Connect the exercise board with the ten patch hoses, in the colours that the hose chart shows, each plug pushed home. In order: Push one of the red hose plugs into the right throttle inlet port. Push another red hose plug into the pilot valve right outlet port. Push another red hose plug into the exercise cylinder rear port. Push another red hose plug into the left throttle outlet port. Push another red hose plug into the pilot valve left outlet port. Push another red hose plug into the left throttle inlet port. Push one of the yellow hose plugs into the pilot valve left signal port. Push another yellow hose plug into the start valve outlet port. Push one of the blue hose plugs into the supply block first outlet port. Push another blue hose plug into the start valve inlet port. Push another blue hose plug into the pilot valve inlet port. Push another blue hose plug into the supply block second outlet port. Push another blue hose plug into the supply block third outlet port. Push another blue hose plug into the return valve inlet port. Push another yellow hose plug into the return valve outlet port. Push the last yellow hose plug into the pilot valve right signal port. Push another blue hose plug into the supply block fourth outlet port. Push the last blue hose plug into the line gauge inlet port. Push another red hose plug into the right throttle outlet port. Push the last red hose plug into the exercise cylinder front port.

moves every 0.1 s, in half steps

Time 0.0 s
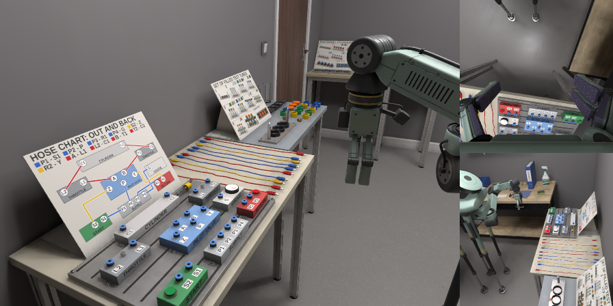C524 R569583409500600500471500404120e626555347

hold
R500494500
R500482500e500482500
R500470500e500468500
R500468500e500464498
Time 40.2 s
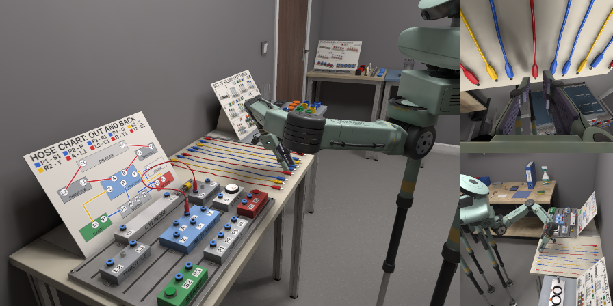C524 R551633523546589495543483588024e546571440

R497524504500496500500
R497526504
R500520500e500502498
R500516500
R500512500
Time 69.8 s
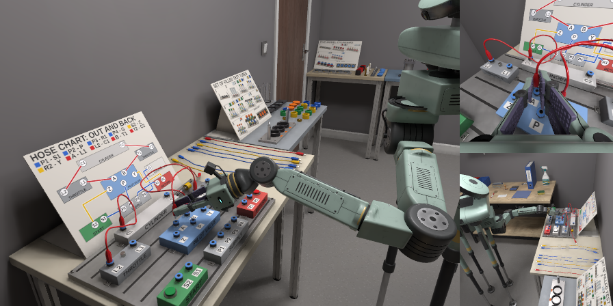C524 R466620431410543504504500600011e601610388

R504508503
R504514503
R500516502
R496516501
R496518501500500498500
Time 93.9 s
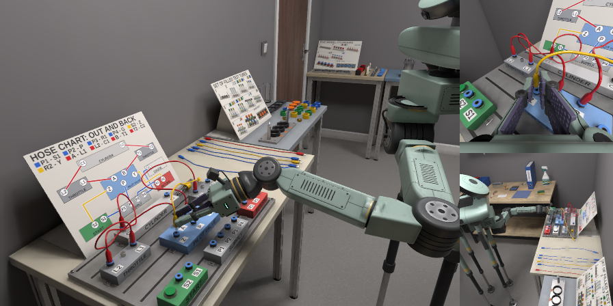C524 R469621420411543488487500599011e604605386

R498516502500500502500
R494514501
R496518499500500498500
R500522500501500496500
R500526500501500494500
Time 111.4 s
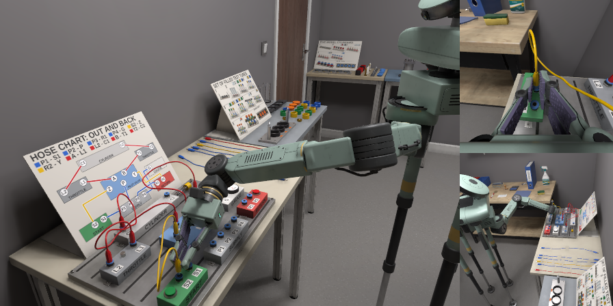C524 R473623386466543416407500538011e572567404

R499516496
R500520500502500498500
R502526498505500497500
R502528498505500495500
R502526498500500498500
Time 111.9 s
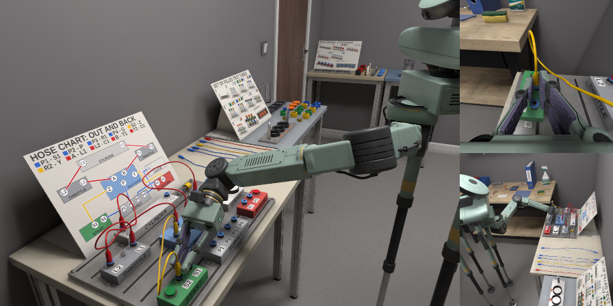C524 R473625386465542416408500538011e572569403

R502526500496500499500
R502524498503500496500
R501520496514500493500
R501514494520500490500e509494494
R501514494518500491500e507494495
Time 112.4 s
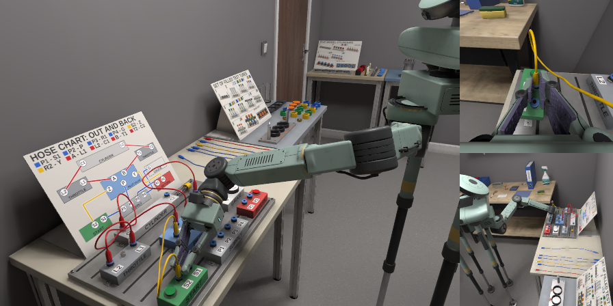C524 R473626386466547419408500539011e573569403

R501516496507500495500
R502516498496500499500
R500510500491498502500
R500502500493498505500
R500500500
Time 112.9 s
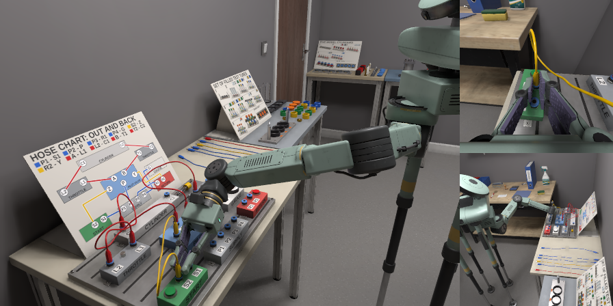C524 R473626386466543417407500538011e572569404

hold
hold
R500500500498500500513
hold
hold
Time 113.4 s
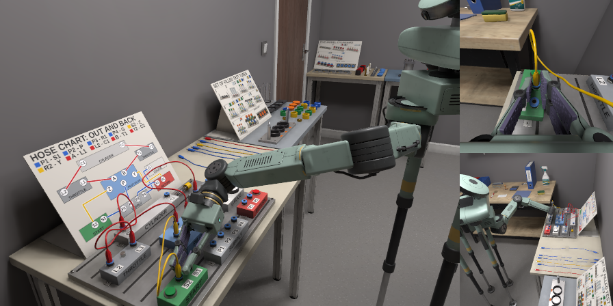C524 R473626386466543416408500538019e572569404

hold
hold
hold
R504492509
R510480522
R520464545
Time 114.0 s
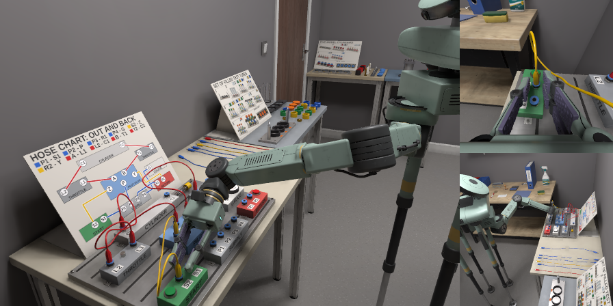C524 R473625387466542416408500538024e572568404

R529450569502502498500
R539446589509510498500e520450502
R551452604518520493500e538462485
R562464610524528491500e549486469
R568478611527532487500e554496464
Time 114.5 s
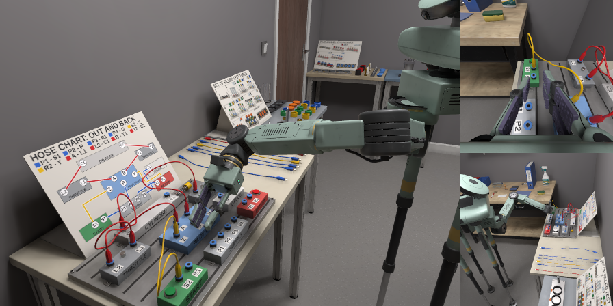C524 R485613411457552427413499550024e580559401

R568488607528536483500
R569492612531540480500
R568494607531540478500
R568498607532542474500
R565498605528544471500e526512483
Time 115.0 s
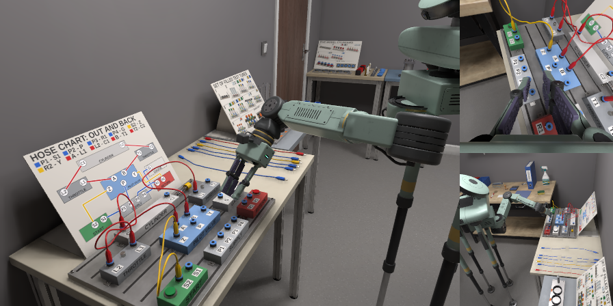C524 R503610439448576460435496576024e592560394

R563500602527546469500e515516489
R562500600525546466500e502520492
R560500598523544466500e486524497
R556500597521544465500e470522506
R556500597520544463500e456522516
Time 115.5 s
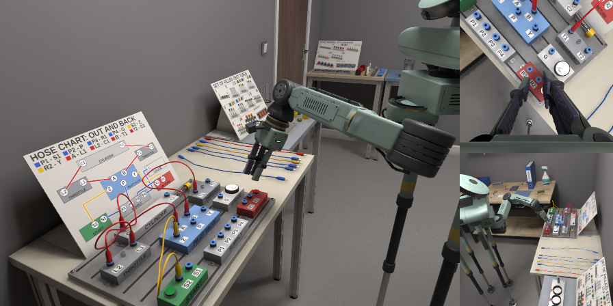C524 R518610464464593495468492594024e591564393

R554500596516544460500e444518526
R554500598512546460500e433510538
R553502600510544461500e431494547
R555504603508544461500e423496560
R556508607504544460500e409506576
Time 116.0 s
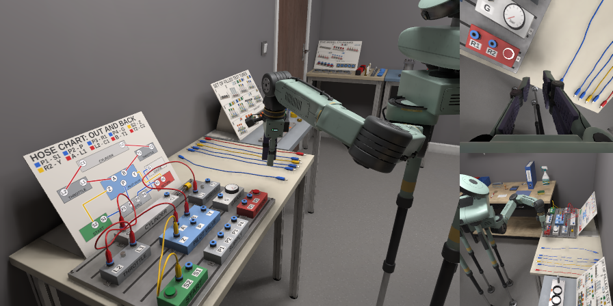C524 R532610490499599512503488599024e574565403

R557512611502544460500e402516591
R557518613497542463500e407516600
R559526614497540465500e410522615
R556538609494536468500e419532618
R551552600494532470500e431540619
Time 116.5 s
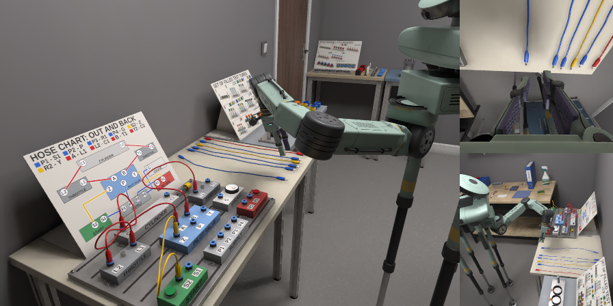C524 R547616519535594503534484593024e550570430

R543564582494526476500e449544602
R533568562495518485500e467542575
R519562536498510491500e481538543
R507550516e493526517
R499532504
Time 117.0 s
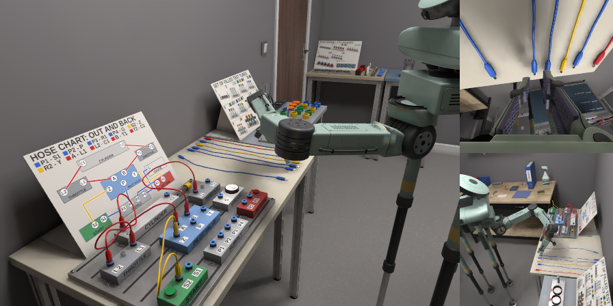C524 R555630532547588493546483587024e542579448

hold
hold
hold
R498508498
R495518497500498500500
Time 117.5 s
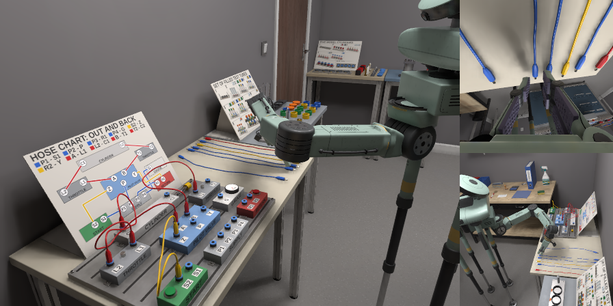C524 R554633532546588494545483587024e542581447

R496524497
R498526500
R500522500
R500514502
R500506500
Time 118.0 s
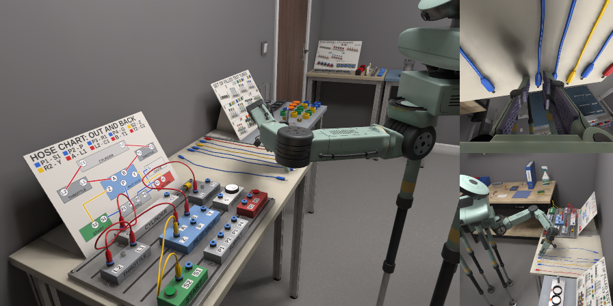C524 R554639532547588494544483588024e542584447

hold
hold
R500504500500498500476
hold
hold
hold
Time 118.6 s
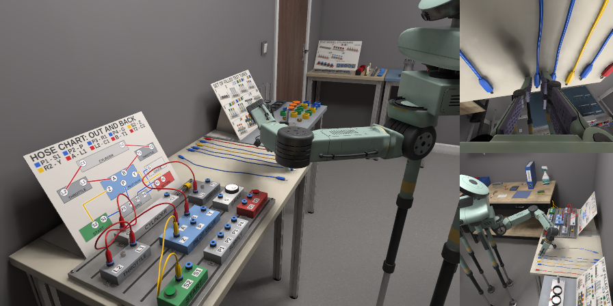C524 R554639533547588495544482588016e542584447

R499504496500500502500
hold
hold
R498502498
R498492498498500500500
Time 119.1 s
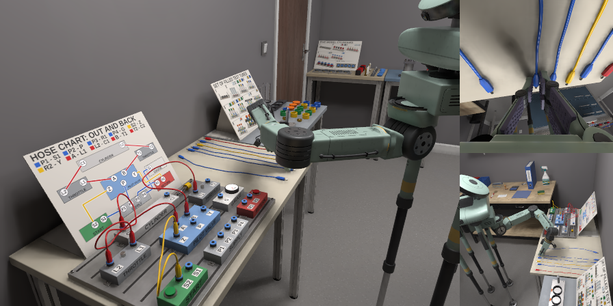C524 R554639532546589495544482588011e542584446

R498472498e502476502
R499440496501500504500e505456495
R498408491502498509500e509448484
R497386485505496513500e518434473
R496380481507494518500e525428468
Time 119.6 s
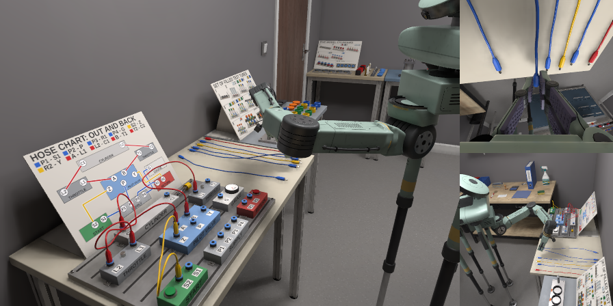C524 R553622530541591497544483588011e544573444

R494372478508492522500e532424464
R494370478509492524500e536424464
R493372474509492526500e542424464
R490374469509490528500e546430462
R484380456510490531500e552440455
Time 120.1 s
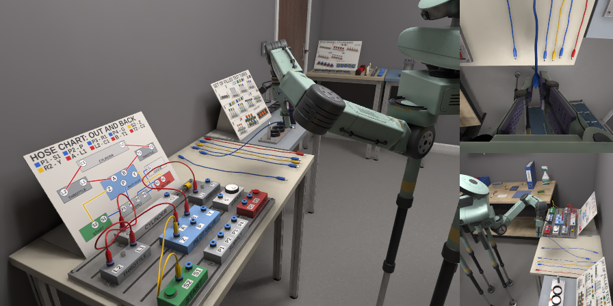C524 R552592525521598506541485590011e554554434

R475392440510490533500e556454444
R465414418509490535500e560478426
R457444398509488536500e562506413
R452478384509488536500e565536399
R449504380507488536500e570556394
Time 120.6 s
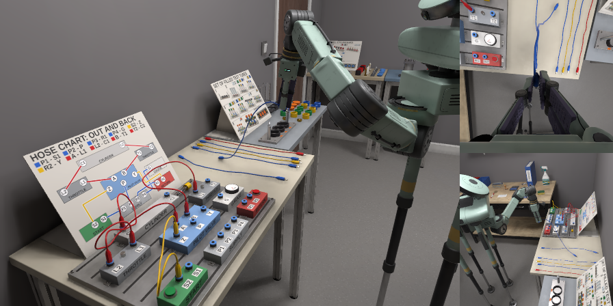C524 R542570502486598517536489593011e570551414

R448528382507488536500e573572400
R449542386507488538500e599564402
R451550386507488538500e610572408
R453552387505488538500e605590421
R453554389505490536500e594610439
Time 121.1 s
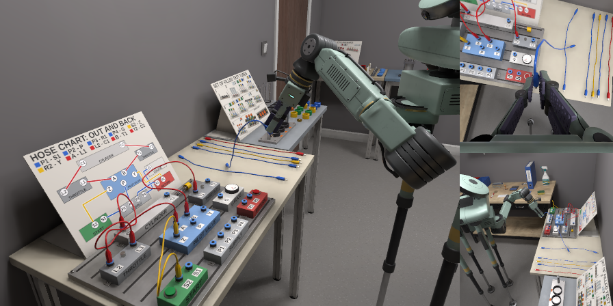C524 R531579475457588520529493595011e594571390

R451554390505490536500e591620455
R451554388505488536500
R451554390503488535500
R451556390504490533500e586626499
R449556390502490531500e580622510
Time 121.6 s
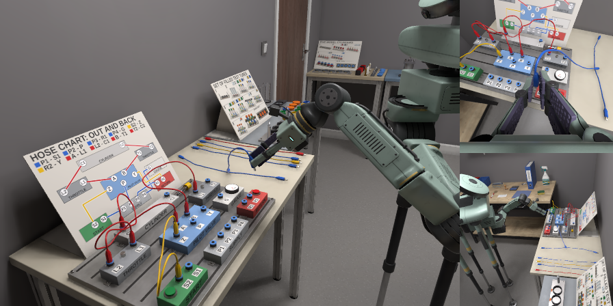C524 R517594444428567518521497598011e616603383

R449558390502490531500e571618522
R448560392502490529500
R451564396501492525500
R452566401502492523500
R451568417500494518500e532542523
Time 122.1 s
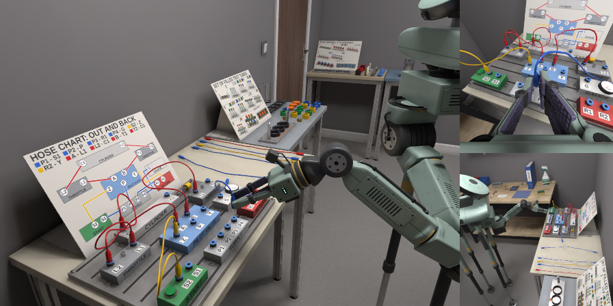C524 R504609417413548513515500599011e630631391

R449562441e524482493
R454546464499498504500e509448475
R458530486e493448476
R470516498e489462484
hold
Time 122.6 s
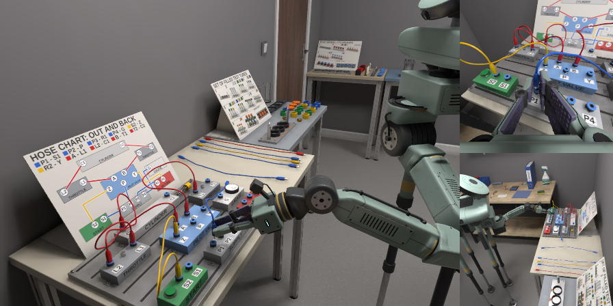C524 R493620408410543511513501599011e633623387

hold
R500502502
hold
R500506502
R502512502500500498500e507490495
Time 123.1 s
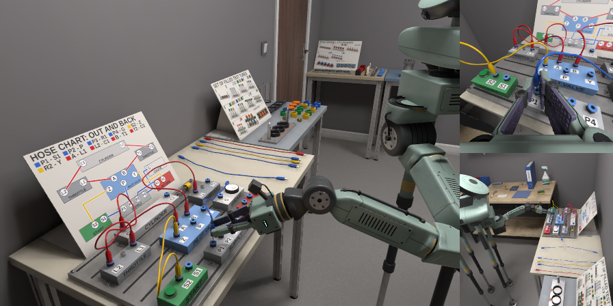C524 R493620408411543511513500599011e632623387

R499516504e505484493
R495514503e502482492
R493516503e499482494
R496520499501500496500e499480494
R498524500501500494500e499480494
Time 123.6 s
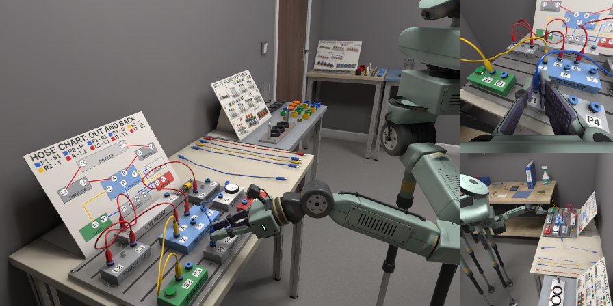C524 R492623409411544511513500599011e633618386

R498528502500500492500e498476491
R498528502499500494500e497480493
R498528502501500496500e505486495
R498528502501500494500e499478494
R496526501501500486500e488456487
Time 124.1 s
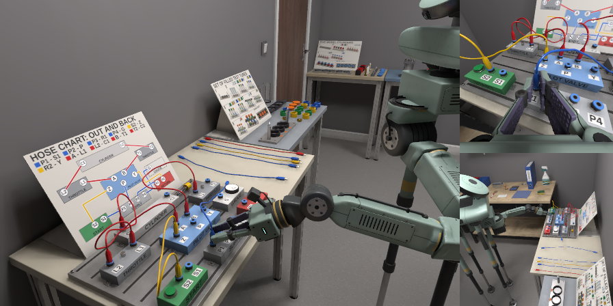C524 R492625409411543512513500599011e634613384

R496512501e484448487
R500504500500500498500e506462491
R502502500499500506500e513482496
R502500500499500506500e508492500
hold
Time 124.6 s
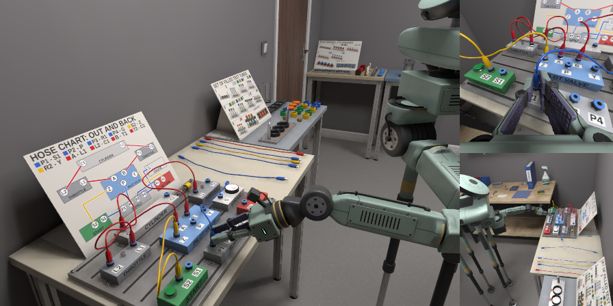C524 R492626409411544511513500599011e635606383

hold
hold
R500500500500500500513
hold
hold
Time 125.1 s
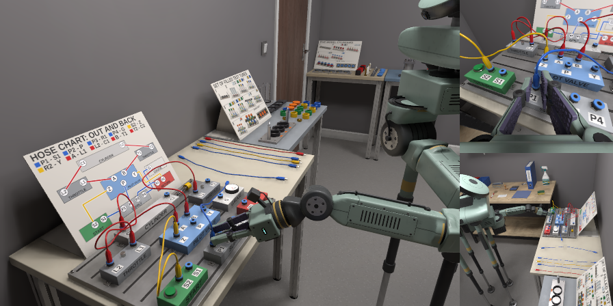C524 R492626409411544511513501599020e635606383

hold
hold
hold
R509494498e509484498
R525480497e525454495
R550462494500498498500e552410494
